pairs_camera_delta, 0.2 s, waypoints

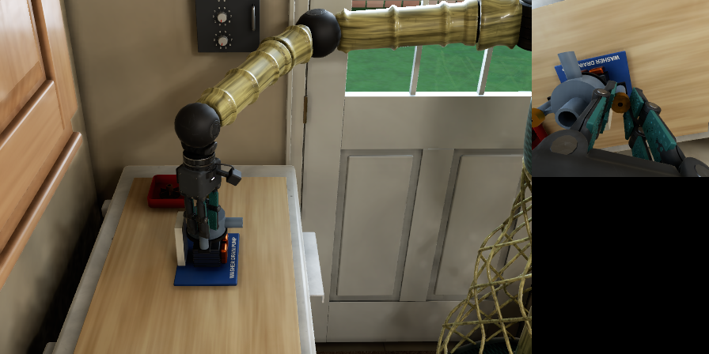R -133 99 1255, -1 86 51, -47 45 -76, 23. Base. Camera 1738, 0 -86 -51

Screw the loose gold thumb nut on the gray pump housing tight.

position x=+0 y=+0 z=-1 rotation rx=-0.6 ry=+30.5 rz=+18.2 grip=-5 | base forward=+0 left=+0 turn_left=+0.0
